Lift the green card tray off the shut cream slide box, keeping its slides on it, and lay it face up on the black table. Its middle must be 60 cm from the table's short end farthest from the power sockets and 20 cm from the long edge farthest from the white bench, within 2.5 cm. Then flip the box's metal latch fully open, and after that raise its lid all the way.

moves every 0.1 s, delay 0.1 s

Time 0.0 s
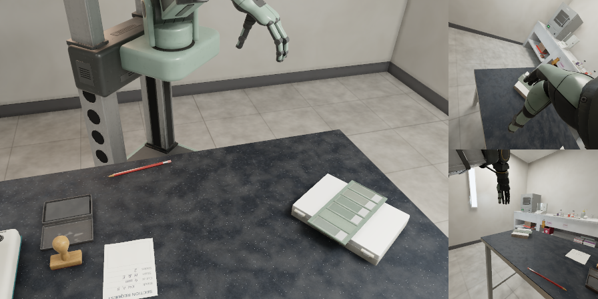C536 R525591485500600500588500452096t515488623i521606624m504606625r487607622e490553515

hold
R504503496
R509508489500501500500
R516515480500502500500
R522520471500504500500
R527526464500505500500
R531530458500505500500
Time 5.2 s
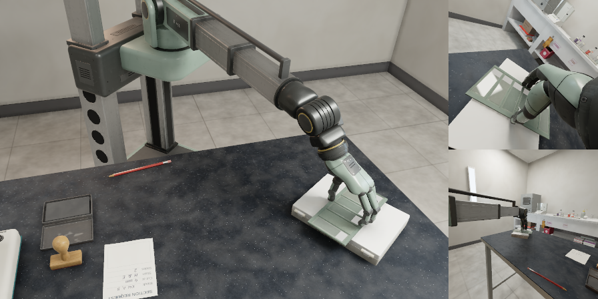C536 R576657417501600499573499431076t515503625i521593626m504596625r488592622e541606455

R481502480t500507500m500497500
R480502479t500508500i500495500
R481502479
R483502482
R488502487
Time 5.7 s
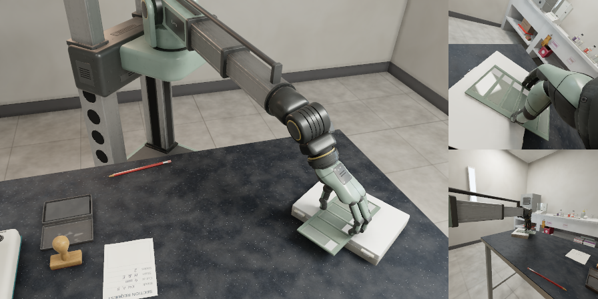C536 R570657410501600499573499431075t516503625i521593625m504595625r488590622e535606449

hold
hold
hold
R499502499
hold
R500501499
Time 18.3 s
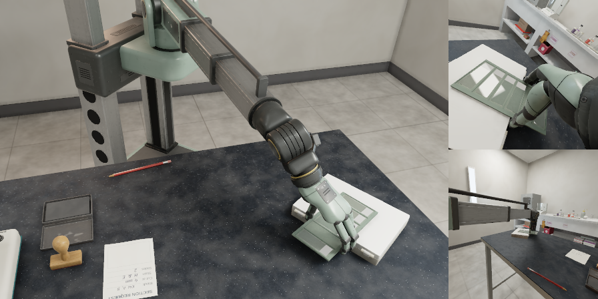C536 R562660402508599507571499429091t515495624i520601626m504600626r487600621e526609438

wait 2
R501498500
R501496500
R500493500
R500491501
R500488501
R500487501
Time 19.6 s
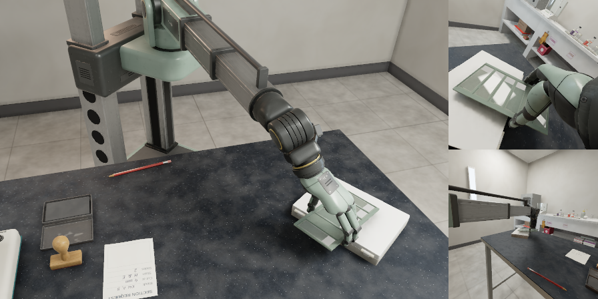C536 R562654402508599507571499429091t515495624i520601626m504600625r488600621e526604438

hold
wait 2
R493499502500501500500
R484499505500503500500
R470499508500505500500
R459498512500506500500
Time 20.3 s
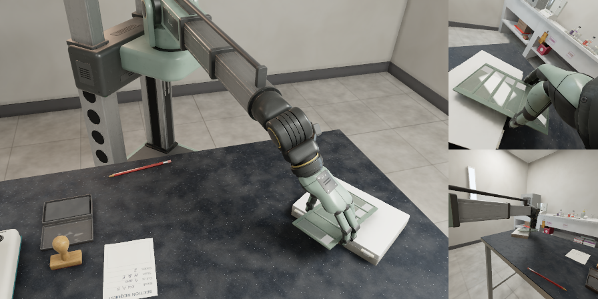C536 R560654403508599507570500429091t515495624i521601626m504600625r487600621e524603439

R448498515500507501500
R440498517499509501500
R436498519499510501500
R434498519499510501500
R434498519500509501500
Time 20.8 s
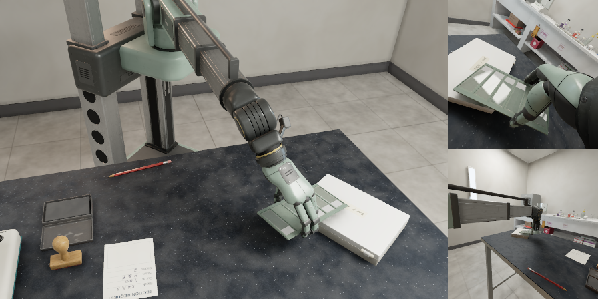C536 R540653408508600506562499422091t515495624i521601626m504600625r487600621e508603448

R434499519500509501500
R434500519500510501500
R434501519500510501500
R434503519500510501500
R434505519500510501500
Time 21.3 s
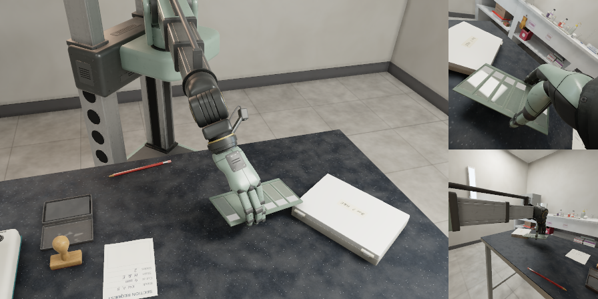C536 R514653415508600504551499414091t515495624i521601626m504600625r487600621e487603460

R435507519500510501500
R435508519500510501500
R436509519500509502500
R438509518500509502500
R444509517499508502500
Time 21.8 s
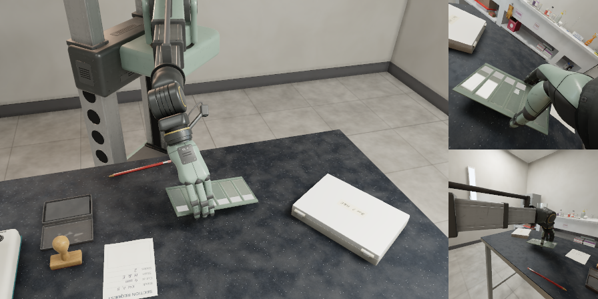C536 R487656423508600503539499408091t515495624i521601626m504599625r487600621e467605470

R450509515499507501500
R459511512500506501500
R467513509500505501500
R479514506
R488513504
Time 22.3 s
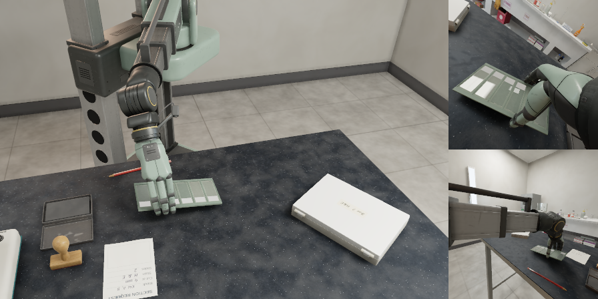C536 R467661428507600501530499405091t515495624i521601626m504599625r487600621e453609477

R495509502500501500500
hold
hold
hold
Rt498527502m501492501r501494501
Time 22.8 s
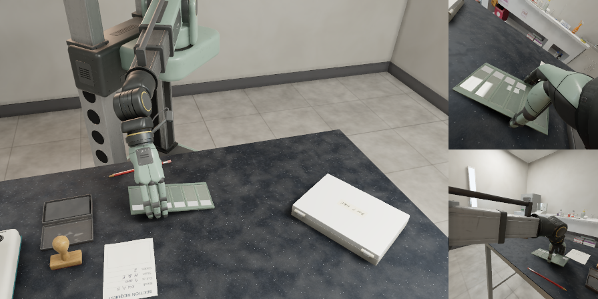C536 R464664429507600501528499404091t515495624i521601626m504599625r487600621e451612479

hold
hold
hold
R502499500
hold
Rt501528501m500493500
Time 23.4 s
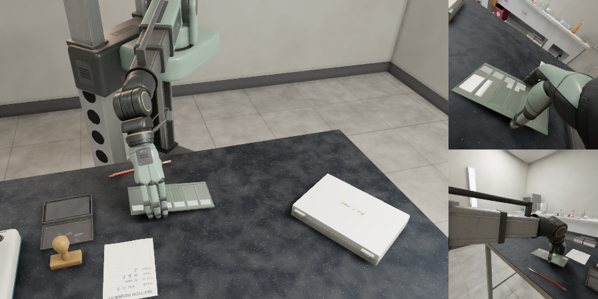C536 R464664429507600501528499404091t514494624i521601626m505599626r488599622e451612479

hold
hold
hold
R501501500
R501503500
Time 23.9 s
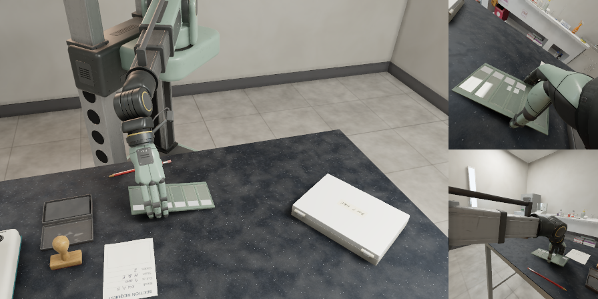C536 R464664429507600501528499404091t514494624i521601626m504599626r488599622e451612479

R501504500
R500504500
R500504500
R500504500
R501504500t502528502i499486503r500494501
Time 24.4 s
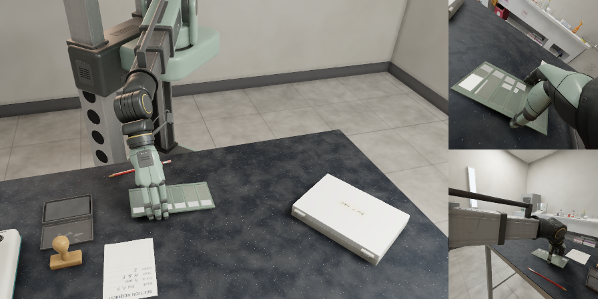C536 R464666429507600501528499404091t515494624i521601626m504599626r488599622e451613479

R501503500
R501499500
hold
hold
hold
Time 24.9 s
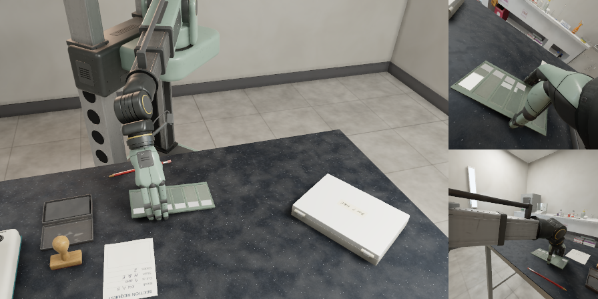C536 R464666429507600501528499404092t516493624i520601626m504599626r488599622e451614479

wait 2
Rt500517502i499492502m500496500r500497500
R502500500t500503500i500499500m500499500r500499500
R502499500t500499500i500501500m500501500r500501500
hold
R502497500t500500501i500502500m500502500r500502500
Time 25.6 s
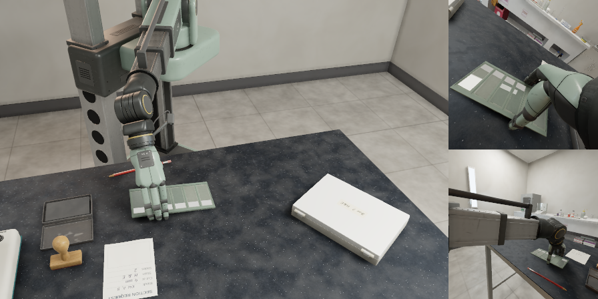C536 R465666429507600501528499404095t516490623i520601626m504599626r487599622e451613479

R502495500m500502500r500502500
R501492500t500498500m500504500r500504500
R501490501t500496499i500502500m500505500r500506500
R501486500t500497499i500502500
R501485500i501502500
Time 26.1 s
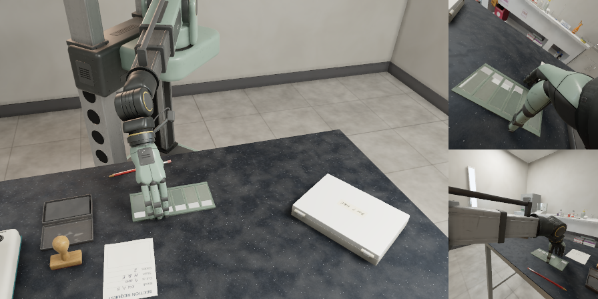C536 R465664429507600501528499404096t515488623i520604625m504604626r487605622e451612479

R501487500m500501500
Ri500502500
hold
hold
Ri500501500
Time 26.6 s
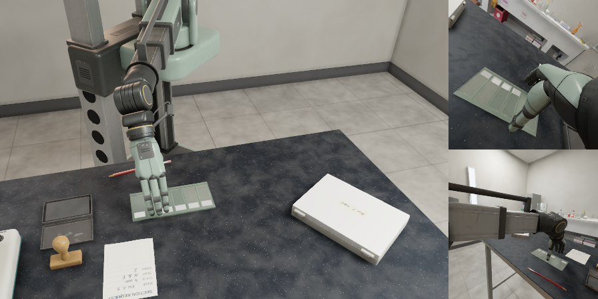C536 R465660429507600501528499404096t516487623i521605624m504606626r487607622e451608479

hold
hold
hold
R501490500
R502479500
R510466501500503500500
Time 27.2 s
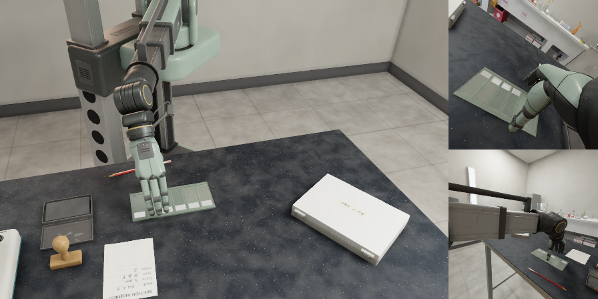C536 R465660429507600501528499404096t516487623i521606624m504606626r487607622e451608479

R521461502500505499500
R540466504499510498500
R555477505499513497500
R567488507499516496500
R571495508499517496500
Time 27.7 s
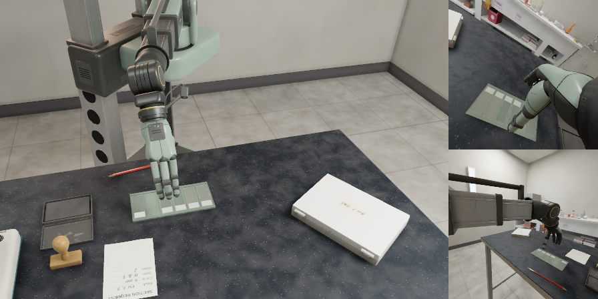C536 R475647430508600500520498402096t516487623i521606624m504606626r487607622e461598481

R573498508498517495500
R574499508498517495500
R574499508498517495500
R574500508499517496500
R573500508499517496500
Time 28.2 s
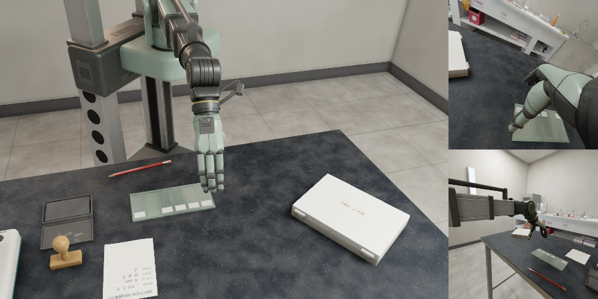C536 R503646433514599496496496400096t516487623i521606624m504606626r487607622e487598487

R573500508499517496500
R573499508498517495500
R573499508498518495500
R573500508498518495500
R574500508499517495500
